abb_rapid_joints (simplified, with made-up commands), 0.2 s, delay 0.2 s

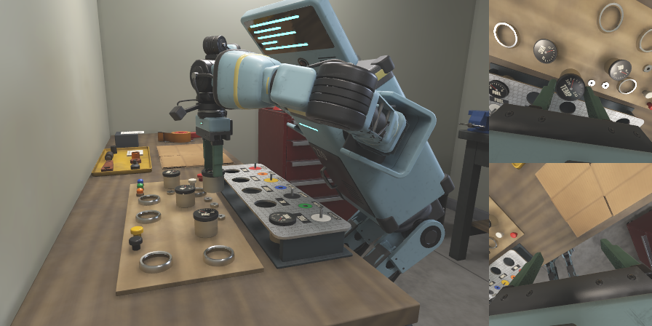R joints 156 58 -86 102 -65 116 -117, 448 -324 1077, 0 0 -100, -22 -98 0, 110. L joints 149 49 -99 105 108 -95 70, 499 252 956, 0 0 -100, 26 -97 0, 53. Torso joints 297. Base. Camera 544 1014 1152, -15 -96 -24, -99 15 0
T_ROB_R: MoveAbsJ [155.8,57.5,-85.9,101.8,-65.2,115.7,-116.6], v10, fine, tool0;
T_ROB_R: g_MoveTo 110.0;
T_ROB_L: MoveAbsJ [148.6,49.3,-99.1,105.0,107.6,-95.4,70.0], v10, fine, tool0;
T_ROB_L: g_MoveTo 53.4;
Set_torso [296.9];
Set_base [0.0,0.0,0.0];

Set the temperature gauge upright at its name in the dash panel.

T_ROB_R: MoveAbsJ [155.7,57.5,-86.0,101.8,-65.3,115.7,-116.7], v10, fine, tool0;
T_ROB_L: MoveAbsJ [153.0,52.0,-100.0,123.1,112.0,-91.5,120.3], v400, fine, tool0;
T_ROB_L: g_MoveTo 42.0;
Set_base [-0.1,0.2,0.0];
